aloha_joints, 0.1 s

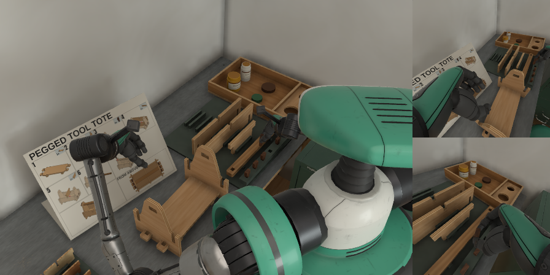R joints 28 41 -44 111 8 -79 103, 520 -183 117, 31 29 -91, 69 -73 0, 8, tips 16 31 124, 17 62 125, 6 45 63, -10 43 56, -22 42 51. L joints 21 40 13 113 75 -96 16, 438 269 317, -13 -48 -87, -97 26 1, 34, tips 15 -23 124, 21 -71 125, 4 -71 125, -12 -72 122, -27 -74 109. Torso joints 356. Base. Camera -311 471 1131, 63 -33 -70, -46 -89 0
[0.370, 0.706, 0.222, 1.975, 1.314, -1.675, 0.286, 0.35, 0.015, -0.023, 0.124, 0.021, -0.071, 0.125, 0.004, -0.071, 0.125, -0.012, -0.072, 0.122, -0.027, -0.074, 0.109, 0.482, 0.717, -0.769, 1.935, 0.140, -1.384, 1.797, 0.08, 0.016, 0.031, 0.124, 0.017, 0.062, 0.125, 0.006, 0.045, 0.063, -0.010, 0.043, 0.056, -0.022, 0.042, 0.051, 0.356, 0.000, 0.000, 0.000]

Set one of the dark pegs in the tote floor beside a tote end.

[0.370, 0.706, 0.221, 1.974, 1.313, -1.675, 0.285, 0.35, 0.015, -0.022, 0.125, 0.021, -0.071, 0.125, 0.004, -0.071, 0.125, -0.012, -0.072, 0.122, -0.027, -0.073, 0.109, 0.509, 0.714, -0.789, 1.928, 0.205, -1.298, 1.679, 0.00, 0.019, 0.052, 0.117, 0.019, 0.041, 0.117, 0.006, 0.045, 0.063, -0.010, 0.044, 0.055, -0.021, 0.042, 0.051, 0.356, 0.000, 0.000, 0.000]
